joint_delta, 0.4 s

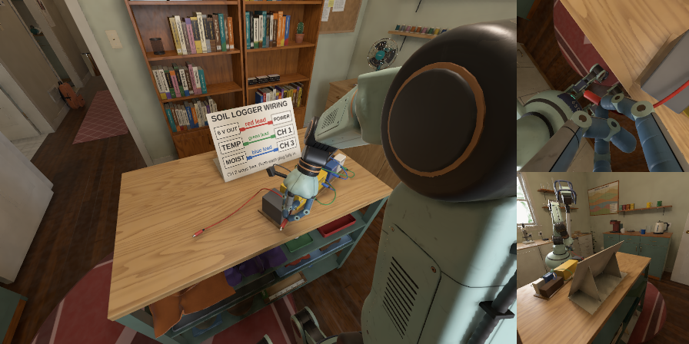R joints 28 1 118 24 70 36, 302 -77 942, -10 38 -92, 22 -89 -40, 13, tips 0 29 102, 7 2 144, -8 3 145. Torso joints 155. Base. Camera 54 168 1413, 65 -38 -66, -51 -86 0

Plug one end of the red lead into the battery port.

R566479570557441553487t500500500i488500494m511498494 B500500500
